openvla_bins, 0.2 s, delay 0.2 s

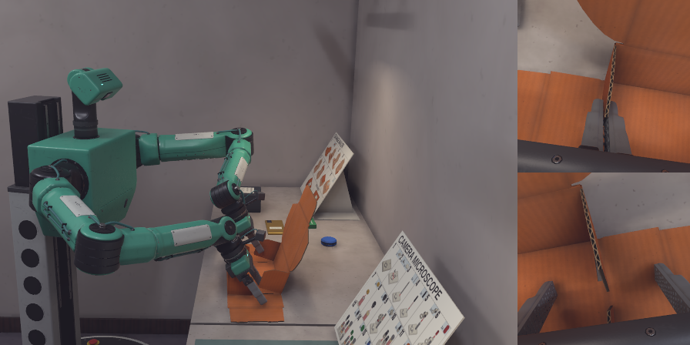R 5 327 1646, 53 81 25, 6 26 -96, 110. L 3 239 1857, 51 82 25, 6 26 -97, 3. Base. Camera 757, 2 -97 -26

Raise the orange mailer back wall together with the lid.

128 126 127 128 128 128 255 125 133 129 128 129 127 9 128 128 128
